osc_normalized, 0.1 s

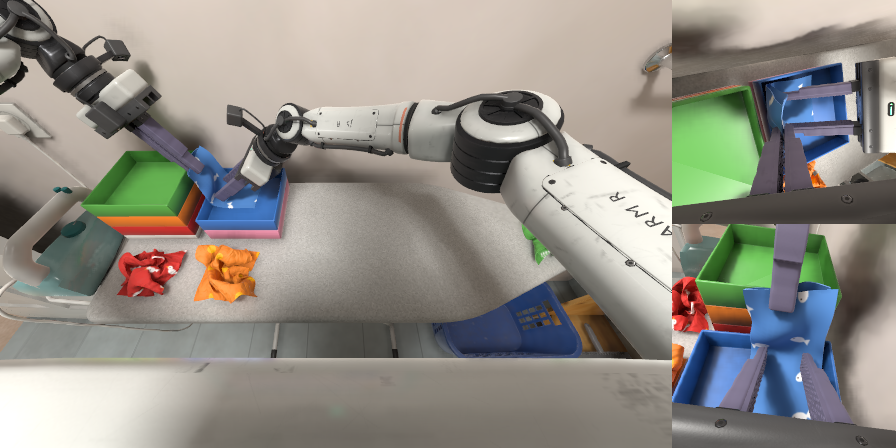R 524 265 950, 5 76 -64, 100 -6 0, 44. L 515 302 1020, -3 -44 -90, -5 -89 44, 3. Base. Head 0 55. Camera 142 0 1341, 57 0 -82, 0 -100 0

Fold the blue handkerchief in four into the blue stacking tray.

[0.000, 0.000, 0.000, 0.000, 0.000, 0.000, 0.31, 0.000, 0.000, 0.000, 0.000, 0.000, 0.000, 0.91, 0.000, 0.000, 0.000, 0.000, 0.000]
